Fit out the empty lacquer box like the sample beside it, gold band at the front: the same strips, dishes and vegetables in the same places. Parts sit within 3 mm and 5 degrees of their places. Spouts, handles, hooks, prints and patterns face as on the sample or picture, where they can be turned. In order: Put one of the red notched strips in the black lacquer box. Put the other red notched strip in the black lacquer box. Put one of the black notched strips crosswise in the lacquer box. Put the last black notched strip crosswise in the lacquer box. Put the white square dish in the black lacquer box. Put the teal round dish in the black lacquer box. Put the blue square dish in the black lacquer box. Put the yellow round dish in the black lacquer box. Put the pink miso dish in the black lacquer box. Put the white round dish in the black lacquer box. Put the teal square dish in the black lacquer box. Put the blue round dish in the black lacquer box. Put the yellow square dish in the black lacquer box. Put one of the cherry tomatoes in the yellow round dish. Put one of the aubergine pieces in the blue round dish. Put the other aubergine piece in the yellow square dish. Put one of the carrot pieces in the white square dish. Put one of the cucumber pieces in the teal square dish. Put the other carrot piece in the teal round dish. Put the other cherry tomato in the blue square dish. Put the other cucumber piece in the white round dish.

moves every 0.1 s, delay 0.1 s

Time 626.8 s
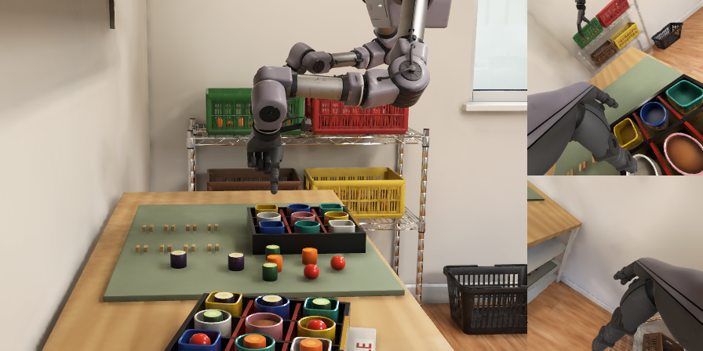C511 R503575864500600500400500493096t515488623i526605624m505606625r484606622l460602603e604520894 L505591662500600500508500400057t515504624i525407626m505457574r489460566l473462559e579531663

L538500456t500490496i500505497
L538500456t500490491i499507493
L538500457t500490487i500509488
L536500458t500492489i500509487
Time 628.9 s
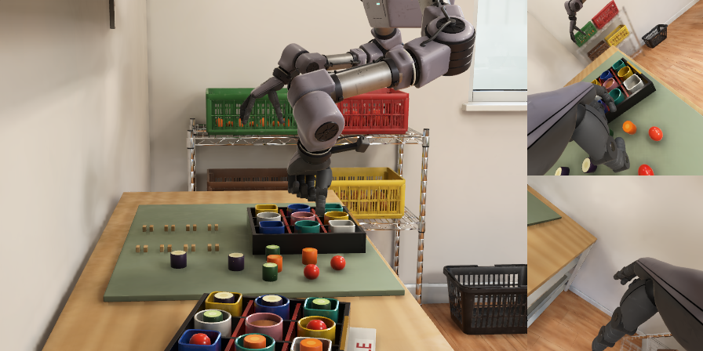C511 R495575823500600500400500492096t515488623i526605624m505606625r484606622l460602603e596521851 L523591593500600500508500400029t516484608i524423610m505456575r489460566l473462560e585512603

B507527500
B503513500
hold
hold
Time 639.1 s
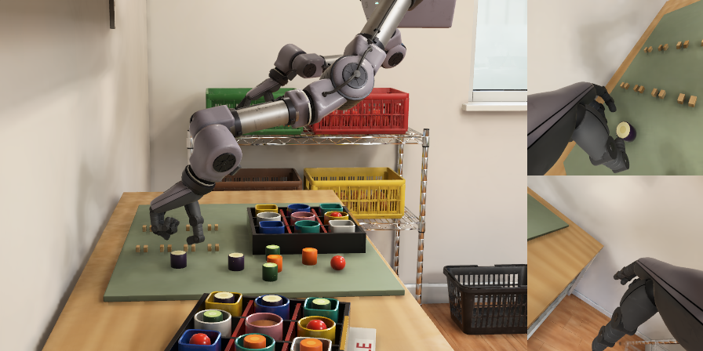C511 R493575813500600500400500492096t515488623i526605624m505606625r484606622l460602603e594521843 L456610600501600501590500457029t515484608i524424609m505456574r489460566l473462560e537530628

hold
hold
L500506500t501499500i500502500
L500510500t501496500i500505500
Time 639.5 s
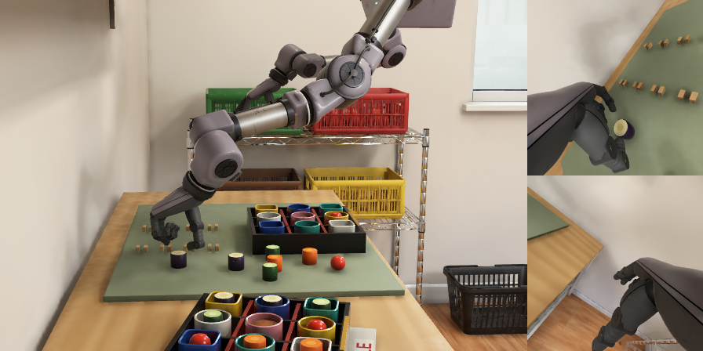C511 R493575813500600500400500492096t515488623i526605624m505606625r484606622l460602603e594521843 L456610600500600500590500457029t515484608i524424609m505456574r489460566l473462560e537530628

L500509501
L500505500t500494500i500505500
Li500505500
Li500505500
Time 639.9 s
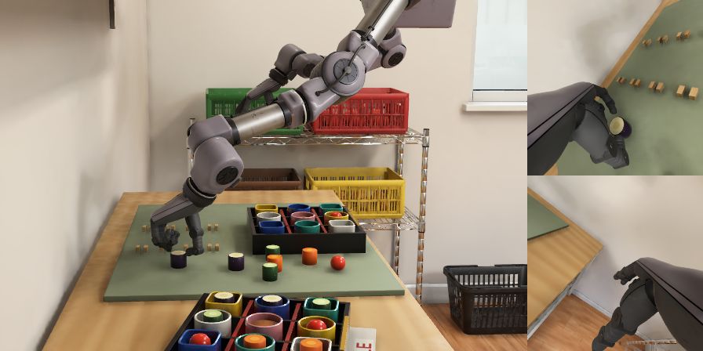C511 R493575813500600500400500492096t515488623i526605624m505606625r484606622l460602603e594521843 L456614600500600500590500457021t516479608i523430609m505456574r489460566l473462560e534528629

Lt500498500i500505500
Lt500498500i500505500
Lt500497500i500505500
Lt499500500i500501500
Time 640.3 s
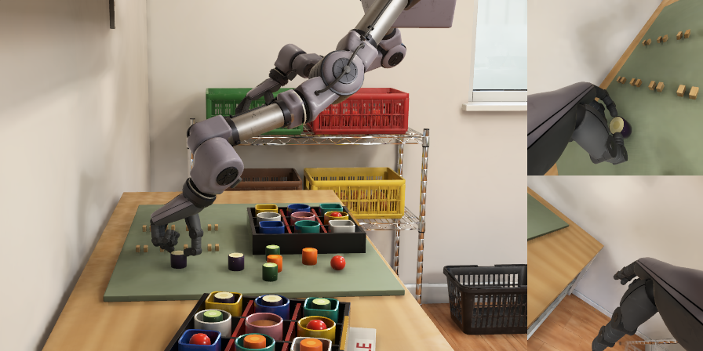C511 R493575813500600500400500492096t515488623i526605624m505606625r484606622l460602603e594521843 L456614600500600500590500457015t516476609i522435610m505456574r489460566l473462560e535528629

Lt500498499i500502499l500500499
Lt501496498i500504497m500500497r500500497l500500497
Lt501495498i500505497
L500498500t501494498i500507497m500500497r500500497l500500497
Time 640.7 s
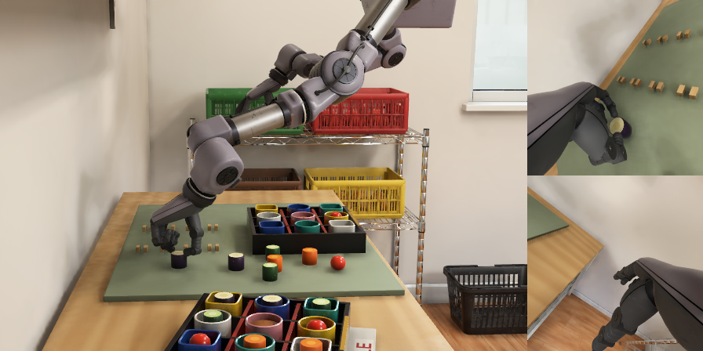C511 R493575813500600500400500492096t515488623i526605624m505606625r484606622l460602603e594521843 L456614600500600500590500457015t516475608i522435610m505456572r489460564l473462558e535528629

L499489500m500500497r500500497l500500498
L500477501500501500500m500500497l500500498
L506465506500502500500m500500497r500500497l500500498
L513458514500503500500
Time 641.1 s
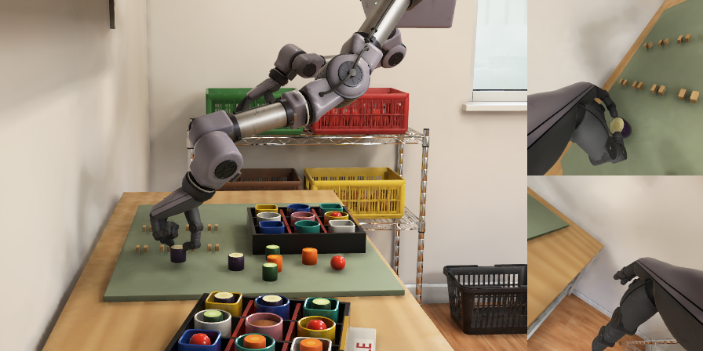C511 R493575813500600500400500492096t515488623i526605624m505606625r484606622l460602603e594520843 L456607600500600500590500457014t516475609i522436610m505456568r489460561l473462555e543533627

L524468527500504500500m500500497r500499497l500499498
L532483537500504500500
L538494543501504499500
L540499544501504499500m500499498r500499498l500499498
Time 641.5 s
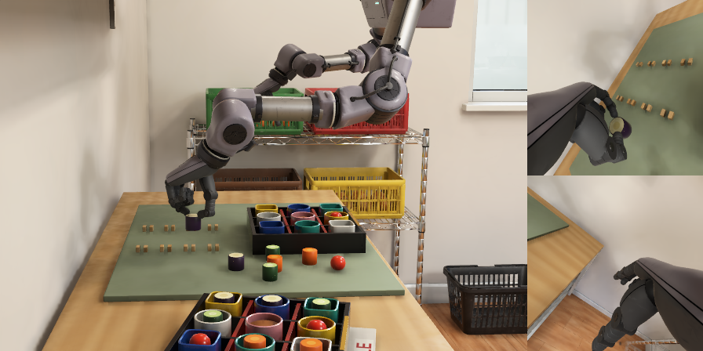C511 R493575813500600500400500492096t515488623i526605624m505606625r484606622l460602603e594520843 L466596612500600499588499452014t516475609i522436610m505456565r488459558l473461553e565540626

L539501544501504500500
L540501545501504500500
L540500545501505500500
L540501545501505500500
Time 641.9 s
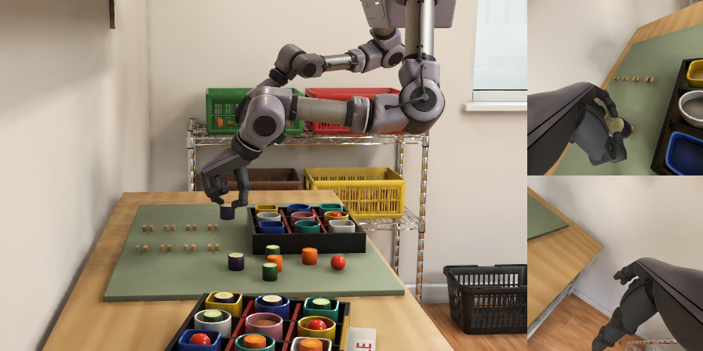C511 R493575813500600500400500492096t515488623i526605624m505606625r484606622l460602603e594521843 L483595631500600499585500447015t516475609i522436610m505455564r488458556l472460551e583545632

L539501544501504500500
L539501544501504499500
L539500544501504499500
L538500544500505500500
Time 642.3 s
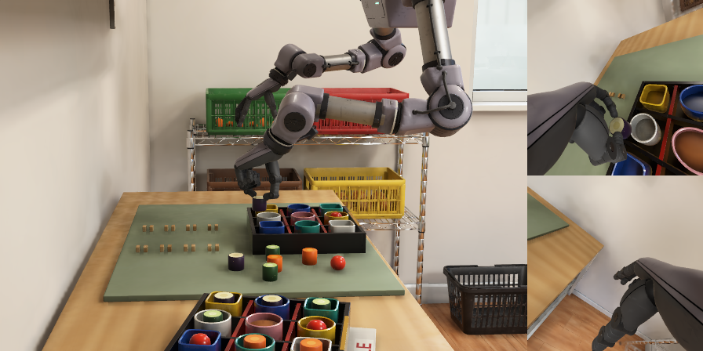C511 R493575813500600500400500492096t515488623i526605624m505606625r484606622l460602603e594521843 L499596649500600499581500442015t516475609i522436610m505455564r488458556l472460551e599547646

L538501543500505500500
L536503541500504499500
L528507532501503499500
L519509522501503499500
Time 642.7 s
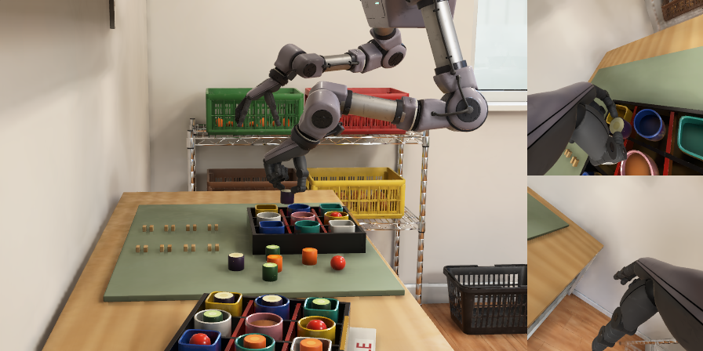C511 R493575813500600500400500492096t515488623i526605624m505606625r484606622l460602603e594521843 L514596667500600499578500437015t516475609i522436610m505455564r488458556l472460551e611547667

L509507509
L503503503500501500500
hold
hold
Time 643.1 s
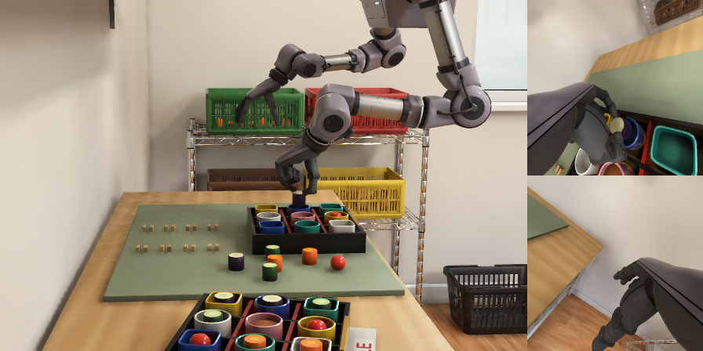C511 R493575813500600500400500492096t515488623i526605624m505606625r484606622l460602603e594521843 L518599670500600500576500435015t516475609i522436610m505455564r488458556l472460551e612547671

L499509499
L499517499
L500518500
L500513500
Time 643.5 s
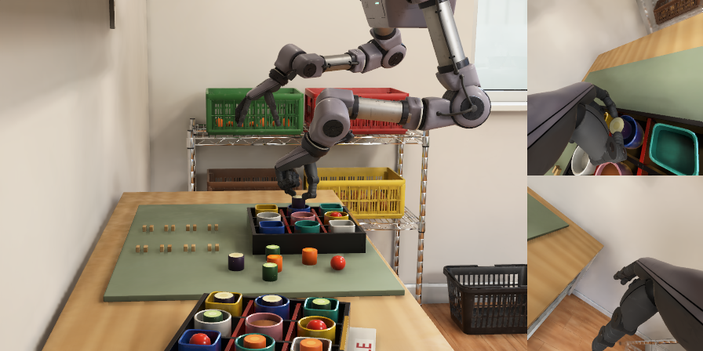C511 R493575813500600500400500492096t515488623i526605624m505606625r484606622l460602603e594521843 L517603670500600500576500435015t516475609i522436610m505455564r488458556l472460551e612547670

L500507500
hold
L500500500
hold
Lt500496498i499505498m500500499r500499500l500499500
Lt500499499i500502499m500500499l500499500
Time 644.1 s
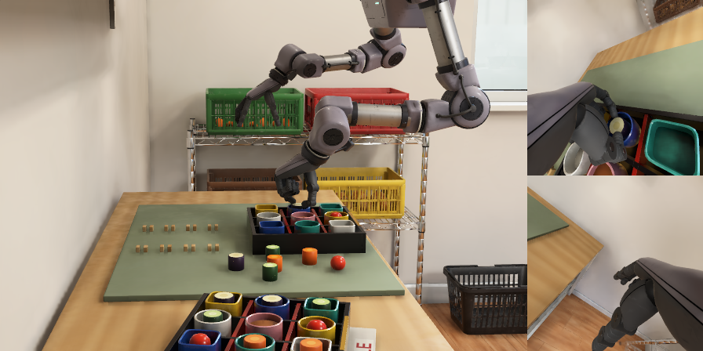C511 R493575813500600500400500492096t515488623i526605624m505606625r484606622l460602603e594521843 L517606670500600500576500435015t516475609i522436610m505455563r488458556l472460551e611547670

Lt500501500i500499500m500500501r500501500l500501500
L501500500m500500501r500501500l500501500
Lt500502500i500499500
Li500498500
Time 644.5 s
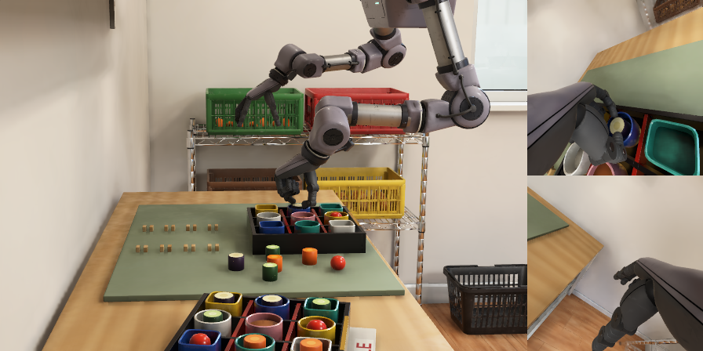C511 R493575813500600500400500492096t515488623i526605624m505606625r484606622l460602603e594521843 L517606670500600500576500435016t515476609i523435610m505455564r488458556l472461551e612547670

Lt500504500i500494500m500501505r500501505l500501504
Lt500507500i501491500m500501507
Lt500507500i501491500m500501507r500501505l500501505
Lt500504500m500500505r500501506l500501505
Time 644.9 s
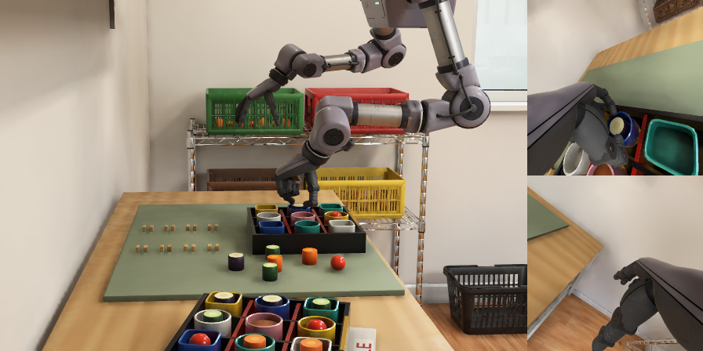C511 R493575813500600500400500492096t515488623i526605624m505606625r484606622l460602603e594521843 L517606670500600500576500435025t515482609i523427610m505456569r489459560l473462555e612547670

Lt500501500m500500503
Lm500500502
L500498500
L499489499m500500501
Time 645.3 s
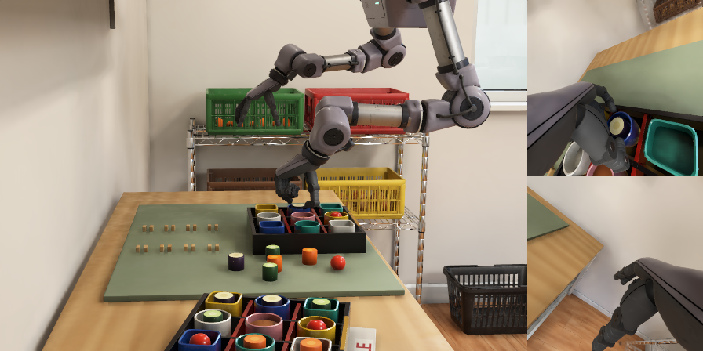C511 R493575813500600500400500492096t515488623i526605624m505606625r484606622l460602603e594521843 L517606670500600500576500435029t515484609i524424610m505457573r489460565l473463559e612547670

L497480494
L489482477r500500501
L481490460
L476496448
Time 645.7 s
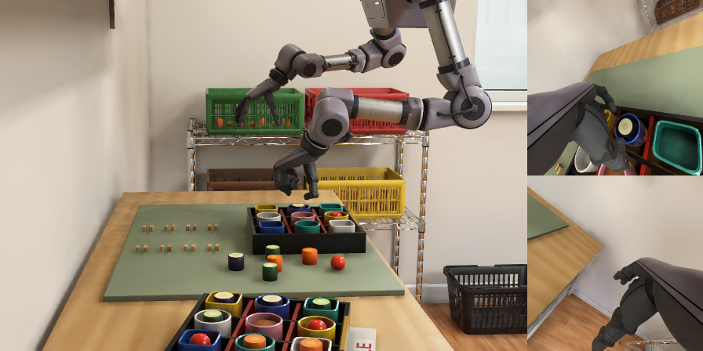C511 R493575813500600500400500492096t515488623i526605624m505606625r484606622l460602603e594520843 L515600665500600500576500435029t515484609i524424610m505456574r489460566l473463559e609547657

L475498447
L476499448
L476500448
L476500446
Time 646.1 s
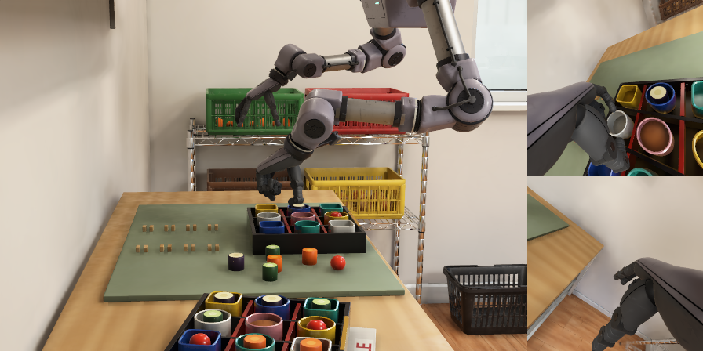C511 R493575813500600500400500492096t515488623i526605624m505606625r484606622l460602603e594520843 L505599643500600500576500435029t515484609i524424610m505456574r489460566l473463559e600541629

L475500446
L475500447
L476500448
L476500447
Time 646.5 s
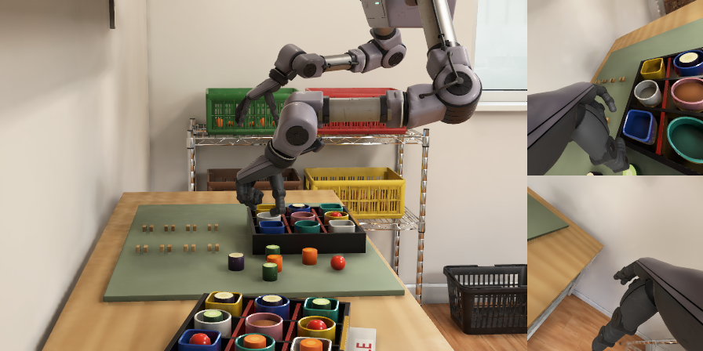C511 R493575813500600500400500492096t515488623i526605624m505606625r484606622l460602603e594520843 L495599620500600500576500435029t515484609i524424610m505456574r489460566l473463559e588534615

L476502448
L479512455
L483523464
L492528482
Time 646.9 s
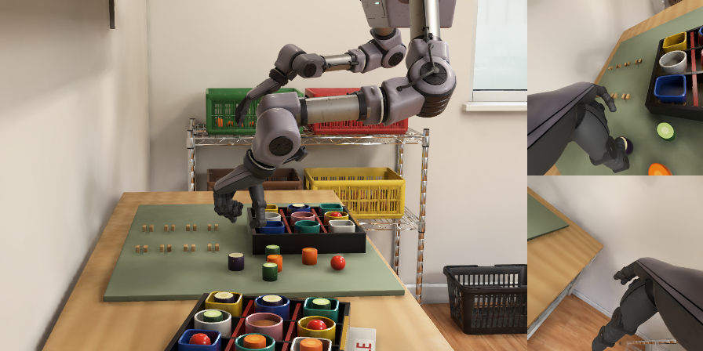C511 R493575813500600500400500492096t515488623i526605624m505606625r484606622l460602603e594521843 L485602600500600500576500435029t515484609i524424610m505456574r489460566l473463559e571532614

L498525495
L501516501
hold
hold
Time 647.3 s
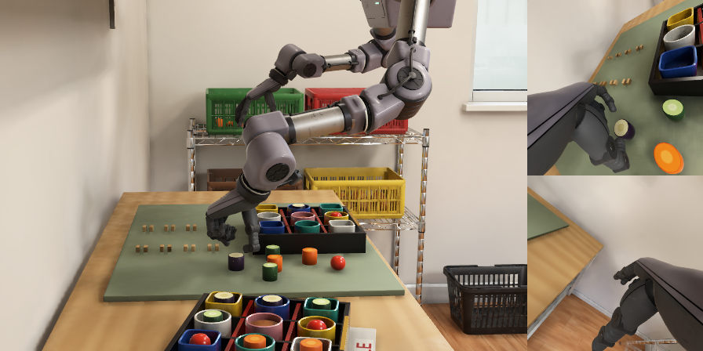C511 R493575813500600500400500492096t515488623i526605624m505606625r484606622l460602603e594521843 L484610597500600500576500435029t515484609i524424610m505456574r489460566l473463559e566534616

L500500500
L500502500t500499500i500502500
L500506499t500496500i499505500
L499509499
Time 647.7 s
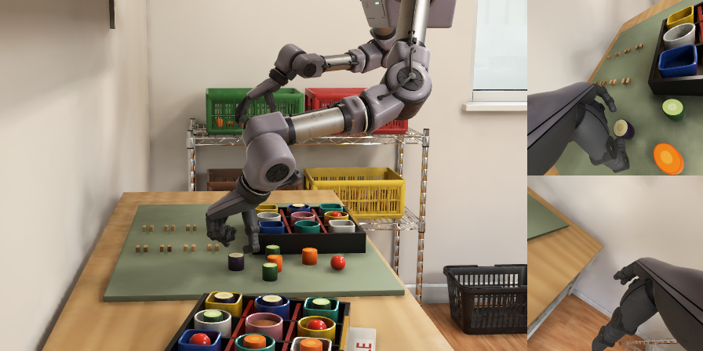C511 R493575813500600500400500492096t515488623i526605624m505606625r484606622l460602603e594521843 L484611597500600500576500435028t515484609i524425610m505456574r489460566l473463559e566534617

L499508500t500494500i499505500
L500505501i499505500
Li499505500
L500501500t500498500i499505500
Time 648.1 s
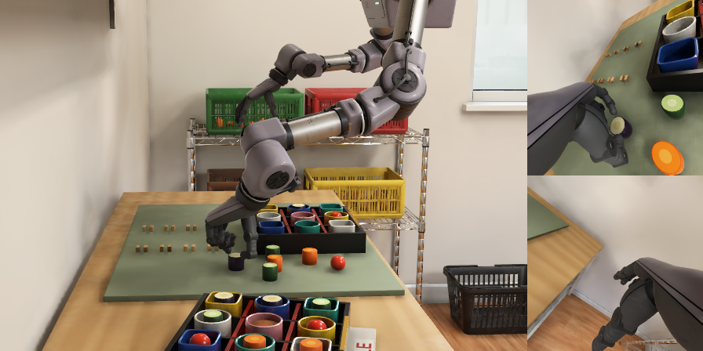C511 R493575813500600500400500492096t515488623i526605624m505606625r484606622l460602603e594521843 L484614597500600500576500435019t515478609i523431610m505456574r489460566l473463559e564534618

Lt500498500i499505500
Lt500497500i499505500
Lt500501499i500501499
Lt501498499i500503498m500500499r500499498l500500499
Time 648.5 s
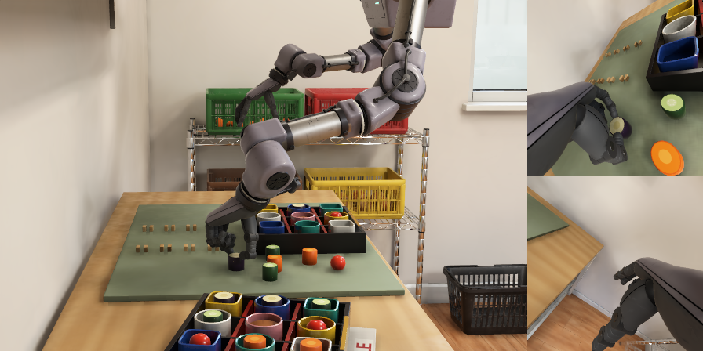C511 R493575813500600500400500492096t515488623i526605624m505606625r484606622l460602603e594521843 L484614597500600500576500435015t515476609i522436610m505456574r489460566l473463559e564534618

Lt501497499i500503498m500500497r500500497l500500498
Lt501495499i500504499r500500497l500500497
L500500500t500494498i499506498m500500497r500500497
L500498500t500494498i499507497m500500497r500500497l500500498
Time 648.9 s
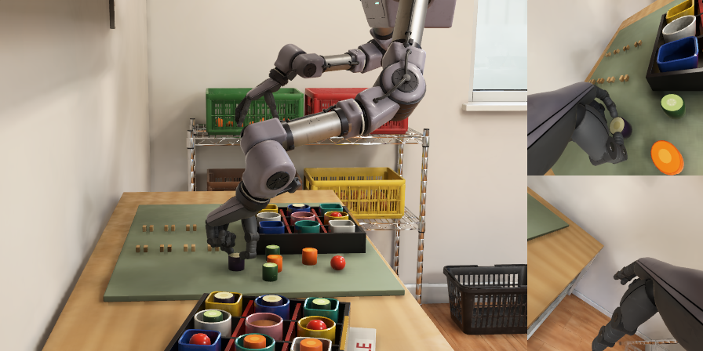C511 R493575813500600500400500492096t515488623i526605624m505606625r484606622l460602603e594521843 L484614597500600500576500435014t516476609i522436610m505456571r489460563l473462557e564534618

L500489500m500500497r500500497l500500498
L500476499m500500497r500500497l500500498
L500461499
L501453504m500500497r500499497l500499498
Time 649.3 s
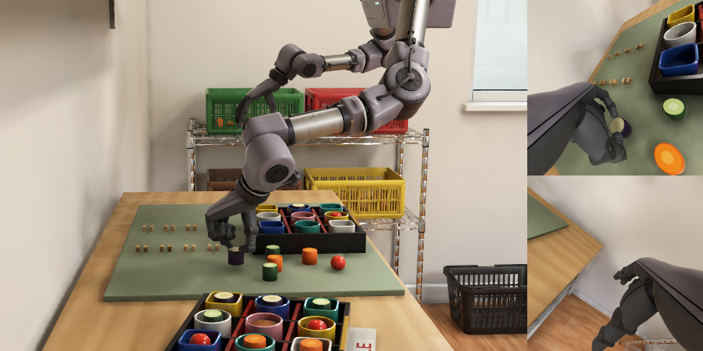C511 R493575813500600500400500492096t515488623i526605624m505606625r484606622l460602603e594520843 L484607597500600500576500435014t515475609i522436610m505456568r489460559l473463554e569532614

L505464523
L509482543m500500497l500499498
L512495556m500499498r500499499
L512499558
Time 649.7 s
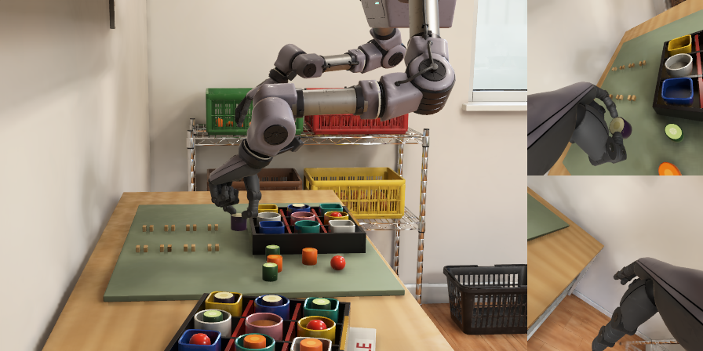C511 R493575813500600500400500492096t515488623i526605624m505606625r484606622l460602603e594521843 L486594609500600499576499435014t515475609i522436610m505456564r488459557l473461552e581532613

L512500556m500499499r500499499l500499499
L511501556
L511501556
L512500557
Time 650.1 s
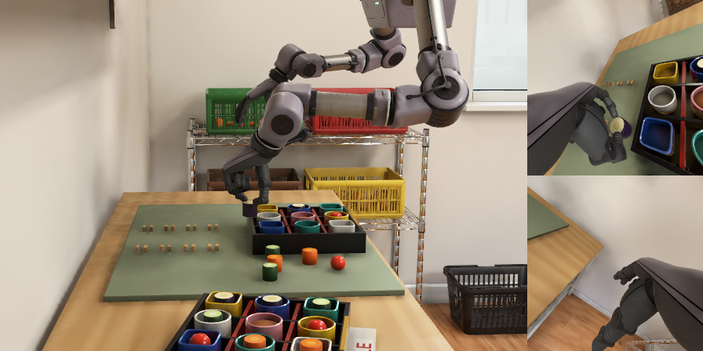C511 R493575813500600500400500492096t515488623i526605624m505606625r484606622l460602603e594521843 L491594632500600499576500435015t515475609i522436610m505455563r488458556l472460551e589542628

L512500556
L512500557
L511501556
L511503552
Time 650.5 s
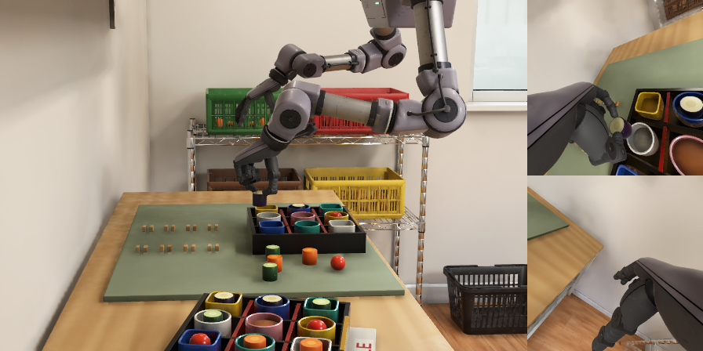C511 R493575813500600500400500492096t515488623i526605624m505606625r484606622l460602603e594521843 L496594656500600500576500436015t515475609i522436610m505455563r488458556l472460551e592551654

L508509536
L503514519
L501511505
L500505501
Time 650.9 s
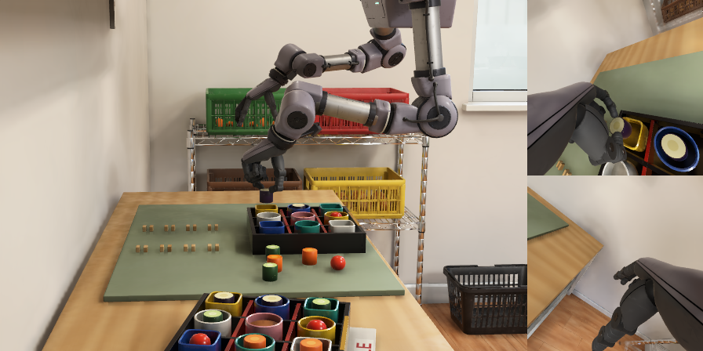C511 R493575813500600500400500492096t515488623i526605624m505606625r484606622l460602603e594521843 L498598669500600500576500435015t515475609i522436610m505455563r488458556l472460551e593552669

hold
hold
L500509500
L500517500
